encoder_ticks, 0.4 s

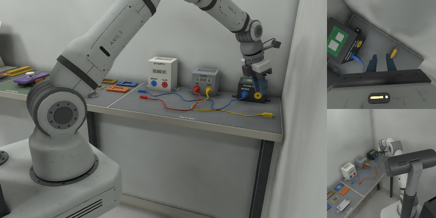R joints 10 40 79 -8 41 21, 750 -143 87, 32 -15 -93, -44 -90 0, 26. Torso joints 412. Base. Camera -165 -600 399, 63 67 -38, 73 -68 1
2162,2502,2951,1953,2511,2291,26,412,0,0,2048

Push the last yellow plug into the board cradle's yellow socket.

2167,2509,2975,1816,2495,2576,26,412,0,0,2048
